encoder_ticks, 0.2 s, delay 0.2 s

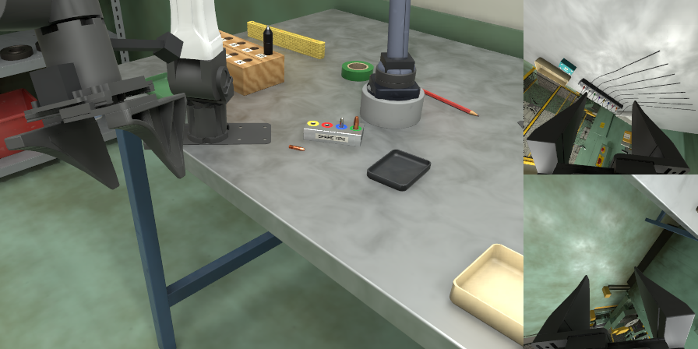R joints -15 -2 109 57 73 1, 347 -326 113, 32 22 -92, 20 94 29, 75. L joints -23 -12 122 49 58 -34, 330 340 106, 48 -37 -79, 34 91 -22, 75. Camera 762 -200 378, -84 -2 -54, -1 100 -2
1872,2029,3290,2698,2876,2061,75,1782,1916,3433,2610,2705,1666,75

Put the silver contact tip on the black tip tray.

1904,1978,3326,2714,2877,2029,75,1782,1916,3433,2610,2705,1666,75
